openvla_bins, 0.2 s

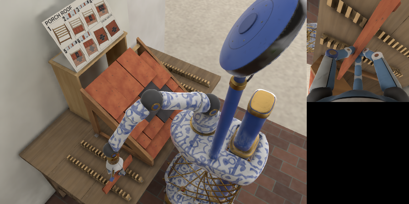R -199 385 1458, 1 63 78, -84 -41 35, 4, tips 0 -16 145, 3 5 145, -7 5 143. Base. Camera 2173, -1 -63 -78

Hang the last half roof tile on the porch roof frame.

128 103 104 127 129 130 54 128 128 128 128 128 128 128 128 128 128 128 128
